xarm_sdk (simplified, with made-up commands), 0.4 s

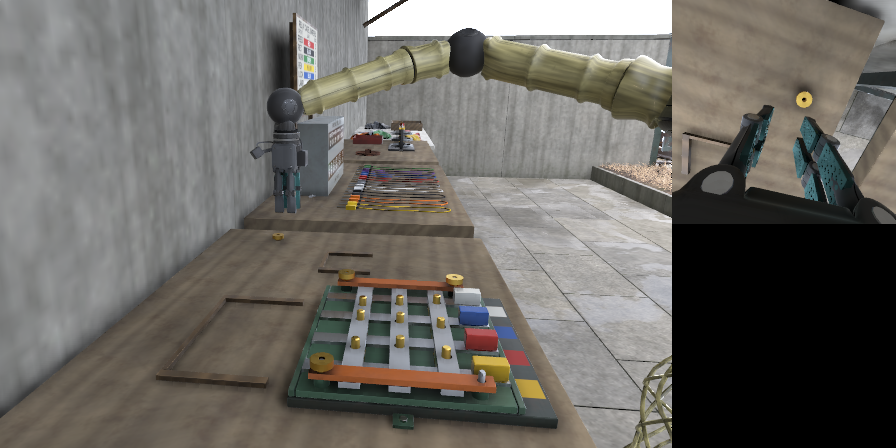R 870 -529 104, 0 1 -100, -27 -96 -1, 38. Base. Camera 907 664 373, -13 -96 -26, -99 13 1
arm.set_servo_cartesian([869.7, -529.2, 104.1, -179.5, 0.4, -15.4])
arm.set_gripper_position(289)
base.move(0.0, 0.0, 0.0)

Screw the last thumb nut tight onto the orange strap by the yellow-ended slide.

arm.set_servo_cartesian([895.0, -564.9, 58.3, -180.1, -0.2, -14.4])
base.move(0.1, 0.0, 0.0)
